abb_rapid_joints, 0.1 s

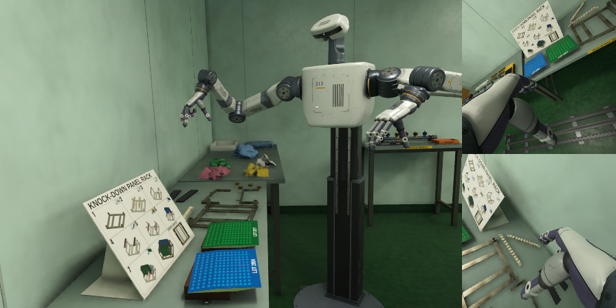R joints -22 68 53 114 69 -96 42, 397 -531 1242, -1 24 -97, 82 -55 -14, 96, tips 15 -12 123, 23 106 124, 6 106 125, -10 40 66, -21 39 60. L joints 54 77 -50 116 95 -61 -17, 476 294 1174, 0 0 -100, -64 77 0, 96, tips 15 12 123, 21 -106 124, 4 -106 125, -13 -107 122, -28 -104 102. Torso joints 872. Base. Camera 1575 488 1336, -80 -57 -16, -57 82 -5
T_ROB_R: MoveAbsJ [-22.0,68.0,53.4,114.3,69.2,-96.1,41.6], vmax, fine, tool0;
T_ROB_R: g_MoveTo 96.0;
T_ROB_R: Set_thumb [15.0,-12.3,123.0];
T_ROB_R: Set_index [23.3,105.5,124.3];
T_ROB_R: Set_middle [6.1,106.3,125.3];
T_ROB_R: Set_ring [-9.7,39.8,66.3];
T_ROB_R: Set_little [-21.5,39.0,59.9];
T_ROB_L: MoveAbsJ [54.3,77.2,-50.4,115.6,95.4,-61.4,-16.6], vmax, fine, tool0;
T_ROB_L: g_MoveTo 96.0;
T_ROB_L: Set_thumb [15.1,12.0,123.1];
T_ROB_L: Set_index [21.1,-105.7,124.2];
T_ROB_L: Set_middle [4.0,-106.2,125.3];
T_ROB_L: Set_ring [-12.5,-106.9,121.5];
T_ROB_L: Set_little [-28.1,-104.4,102.2];
Set_torso [871.9];
Set_base [0.0,0.0,0.0];

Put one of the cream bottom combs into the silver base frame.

T_ROB_R: MoveAbsJ [-15.6,65.9,41.0,111.5,60.9,-94.1,48.3], vmax, fine, tool0;
T_ROB_R: Set_thumb [14.9,-12.0,123.1];
T_ROB_R: Set_index [23.1,105.6,124.3];
T_ROB_R: Set_middle [5.9,106.3,125.3];
T_ROB_R: Set_ring [-9.8,39.8,66.1];
T_ROB_R: Set_little [-21.3,39.0,59.9];
T_ROB_L: MoveAbsJ [54.3,77.2,-50.4,115.6,95.5,-61.4,-16.7], vmax, fine, tool0;
Set_base [0.1,0.1,0.0];
